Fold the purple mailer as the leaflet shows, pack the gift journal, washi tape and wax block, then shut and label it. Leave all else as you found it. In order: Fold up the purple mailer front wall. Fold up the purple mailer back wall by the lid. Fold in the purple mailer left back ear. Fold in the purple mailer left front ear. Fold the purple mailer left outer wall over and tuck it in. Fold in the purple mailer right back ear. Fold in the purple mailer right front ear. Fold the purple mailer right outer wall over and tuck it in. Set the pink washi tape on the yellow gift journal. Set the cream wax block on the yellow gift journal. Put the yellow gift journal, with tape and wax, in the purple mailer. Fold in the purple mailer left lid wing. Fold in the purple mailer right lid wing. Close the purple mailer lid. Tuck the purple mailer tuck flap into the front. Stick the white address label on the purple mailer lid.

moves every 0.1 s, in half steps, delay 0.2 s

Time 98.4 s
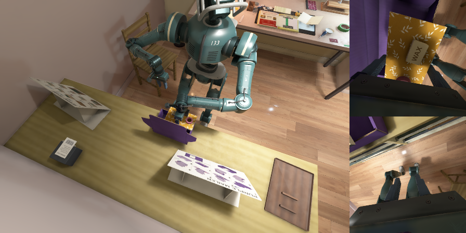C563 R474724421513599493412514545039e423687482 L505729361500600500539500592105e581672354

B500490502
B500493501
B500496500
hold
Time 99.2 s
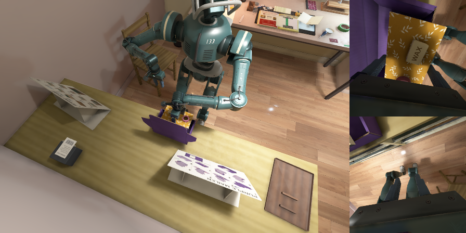C563 R469724424513599494411514544039e416687484 L500729362500600500539500592105e575672357

L474512459500498500500
L485524477
L495540493
L500548500
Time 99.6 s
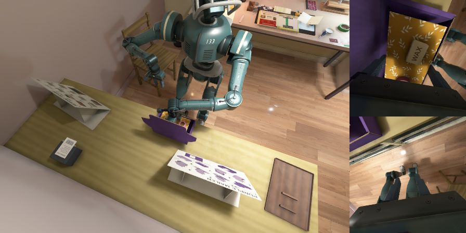C563 R469724424513599494411514544039e416687484 L494733354500600500537500593105e570672358

L500548500
L500548500
L500544500
L500532502
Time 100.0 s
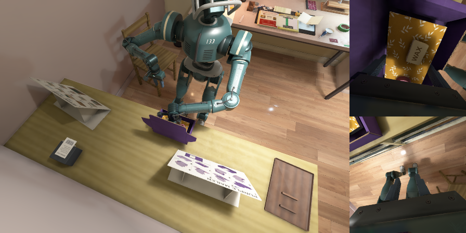C563 R469724424513599494411514544039e416687484 L494743353500600500537500593105e568677360

L500520500
L500514500
R501496494500496500500 L500514500500500500510
R505470458500474502500 L500508500
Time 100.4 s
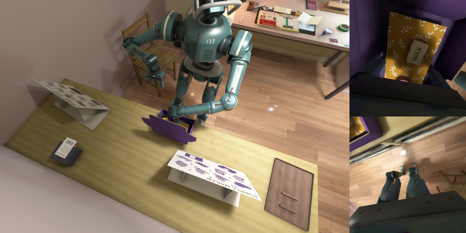C563 R469724424513599494411514544039e416687484 L494750353500600500537500593105e568681362

R509444418497450506500e502486387
R512434401497440508500e499446372 Le500494498
R511432398499438508503e501422381 L502494498
R510432402497440506500e514416393 L500460500
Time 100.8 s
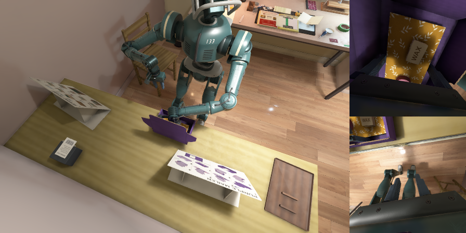C563 R470716411512599495403512520039e417686471 L494752353500600500537500593110e567682362

R510432402497440506500e519416408 L500426502
R509430398497438508500e531414412 L500410500
R509430398497438508500e540418419 L508410501500500502500
R510434400497440506500 L539414498502500511500
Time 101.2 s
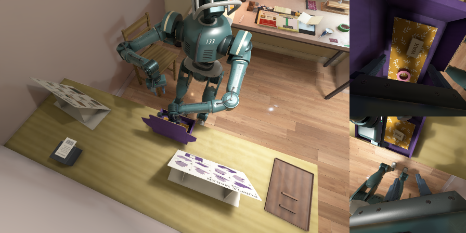C563 R472701389508600500404508474042e420668447 L494741353500600500537500593110e568678360

R510434400495440505503 L570416495505502517481
R509436396495438505500e568428434 L582414481507502521500
R507444396497440506500 L578418470508500524465
R504460403497446506500 L565428462509500522500
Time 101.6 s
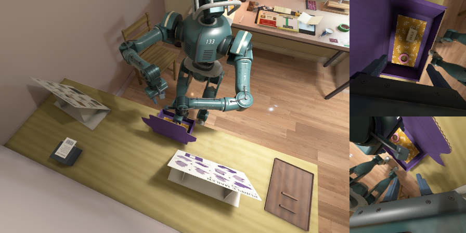C563 R474686367504600501426504433045e431653429 L504721352490600502538502593101e581670356

R503476409497452506500 L554438456509500520500
R500486425497462504500 L547442449509500520467
R499494459498478502500 L548440433512500524500
R498500488498494502500 L545444414516500529478e543488509
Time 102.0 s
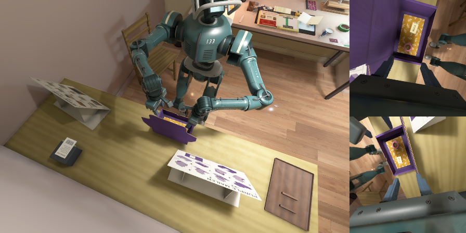C563 R475677346501600501458501409045e450642415 L518706344474596508537503593067e603666356

L535464398515502531500
L524484401514502529500
L511498443509500518500
hold
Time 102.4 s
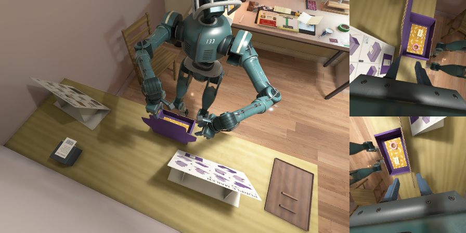C563 R475677343500600500463500407045e457641412 L527695324453587518537501593040e612664357

hold
L500502502
hold
L500502500500500498497
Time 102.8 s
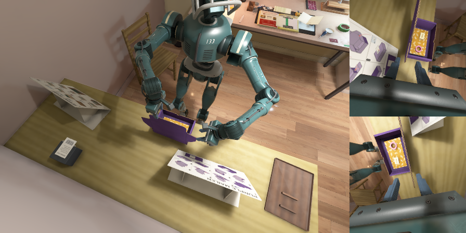C563 R475677343500600500463500407045e457641413 L528695320449583520537500593040e611665357

R497504495 L487518504
R490508488500500500497 L470542509500500500494
R492528489 L464558512
R497554495500500500497 L463560514
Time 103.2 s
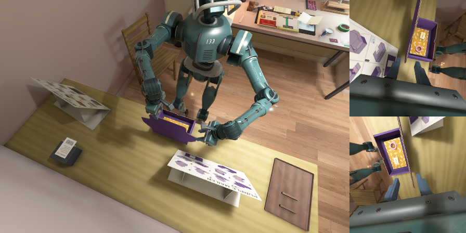C563 R474677342500600500463500407045e457641412 L526698320450584520537500593034e610666357

R498568500 L472542512
R500568500500500500460 L487516504500500500466
R500546500e489518504
R500518500
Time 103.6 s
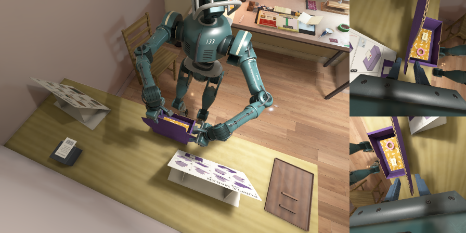C563 R473689341500600500463500407035e456646412 L519709323449584521537500593029e606671357

hold
hold
hold
hold
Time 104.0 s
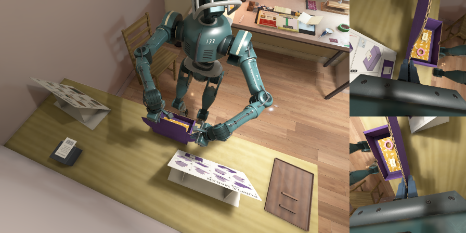C563 R473694341500600500463500407003e455649412 L519709323449584521537500593002e606671357

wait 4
R502500502487500504500
R501500504469500513500
R501500508459500517500
R503502509452500518500
